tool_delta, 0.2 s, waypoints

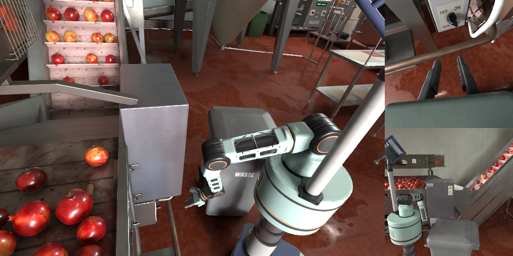R 46 1111 692, -73 68 -4, -12 -7 99, 30. Camera 1710, 5 61 79, 100 -8 0

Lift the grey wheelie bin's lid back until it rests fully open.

R517502483
